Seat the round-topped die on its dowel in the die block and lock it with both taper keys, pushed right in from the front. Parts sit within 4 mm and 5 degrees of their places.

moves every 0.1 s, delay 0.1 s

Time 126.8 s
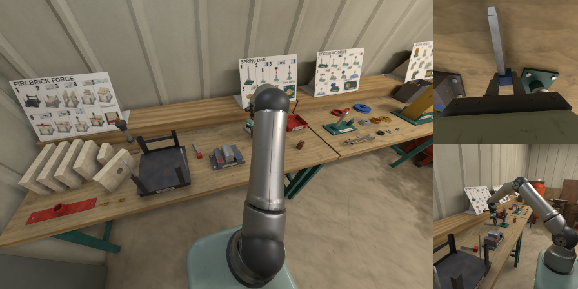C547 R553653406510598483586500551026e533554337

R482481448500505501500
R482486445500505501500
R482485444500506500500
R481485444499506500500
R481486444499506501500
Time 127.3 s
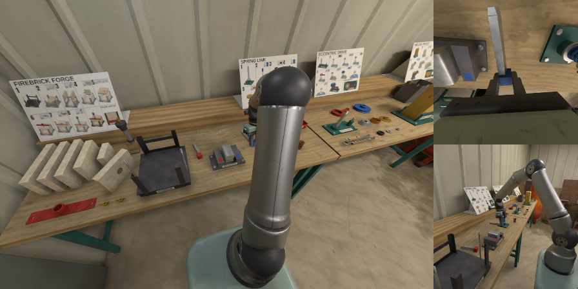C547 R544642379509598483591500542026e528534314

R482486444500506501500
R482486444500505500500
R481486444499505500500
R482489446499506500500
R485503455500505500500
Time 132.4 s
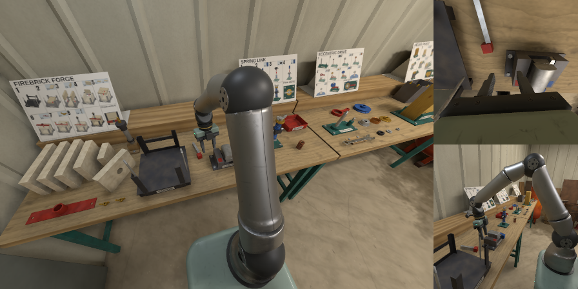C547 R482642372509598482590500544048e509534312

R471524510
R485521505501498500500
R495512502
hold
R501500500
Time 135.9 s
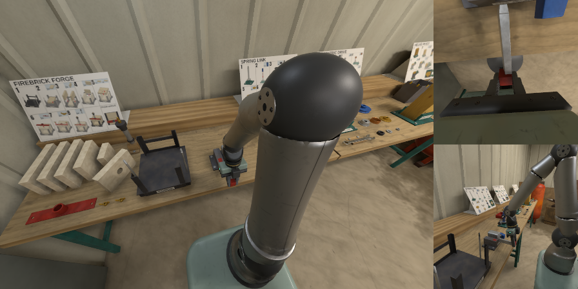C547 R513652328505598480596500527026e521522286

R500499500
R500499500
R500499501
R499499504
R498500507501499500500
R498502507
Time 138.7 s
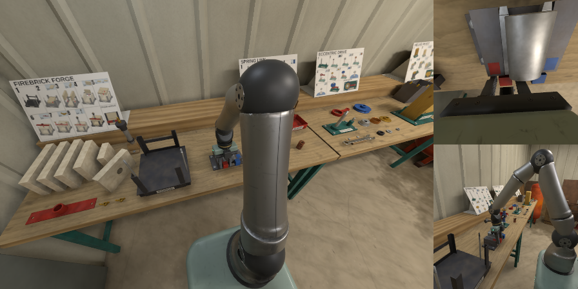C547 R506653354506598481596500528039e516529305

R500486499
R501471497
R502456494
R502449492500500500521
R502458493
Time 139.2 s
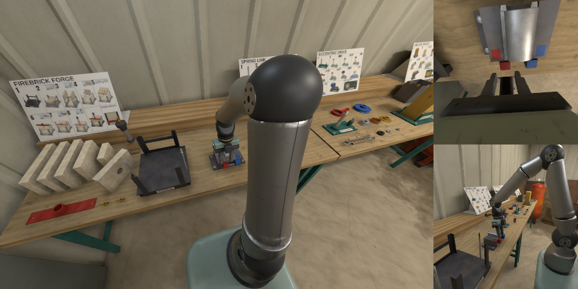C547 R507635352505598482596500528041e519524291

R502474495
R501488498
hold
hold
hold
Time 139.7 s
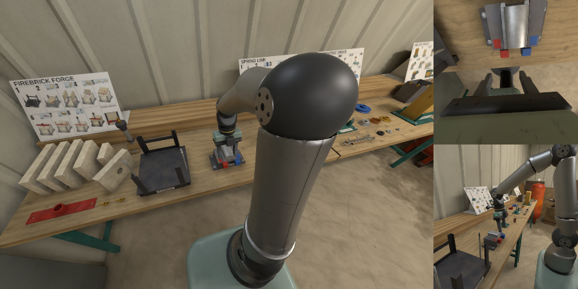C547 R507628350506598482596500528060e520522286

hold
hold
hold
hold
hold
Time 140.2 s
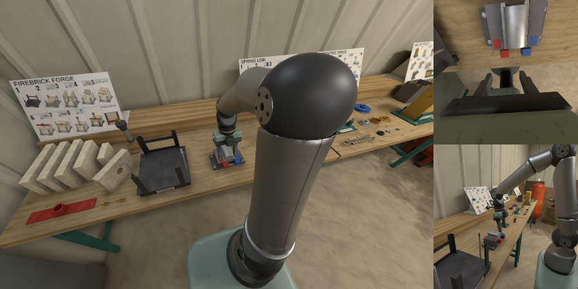C547 R507628350506598481596500528060e520522286

hold
hold
hold
hold
hold
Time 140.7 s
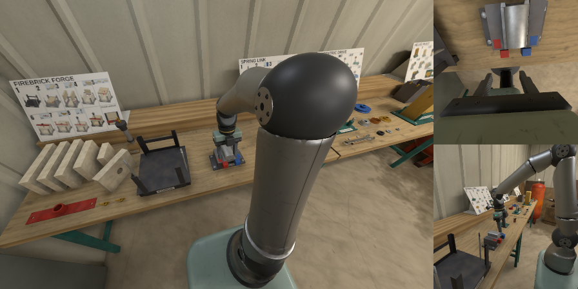C547 R507628350506598481596500528060e520522286

done
